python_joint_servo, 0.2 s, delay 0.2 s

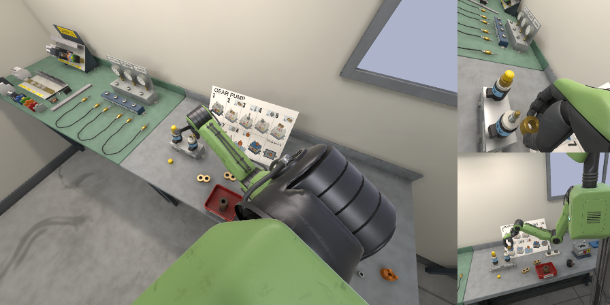R joints 15 14 102 -83 22, 554 -268 1058, 0 0 -100, 93 -37 0, 24, tips 15 27 124, 24 66 125, 6 66 125, -10 42 57. Torso joints 917. Head -43 58. Camera 101 -47 1658, 39 -36 -84, -68 -73 0
arm.servo_j([0.267, 0.239, 1.785, -1.449, 0.391])
arm.gripper.move(0.024)
arm.move_thumb(0.015, 0.027, 0.124)
arm.move_index(0.024, 0.066, 0.125)
arm.move_middle(0.006, 0.066, 0.125)
arm.move_ring(-0.010, 0.042, 0.057)
torso.move(0.917)
head.move(-0.750, 1.006)

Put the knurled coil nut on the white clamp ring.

arm.servo_j([0.345, 0.187, 1.701, -1.429, 0.299])
arm.gripper.move(0.009)
arm.move_thumb(0.016, 0.043, 0.120)
arm.move_index(0.023, 0.057, 0.123)
arm.move_middle(0.006, 0.059, 0.123)
arm.move_ring(-0.010, 0.043, 0.056)
head.move(-0.748, 1.006)
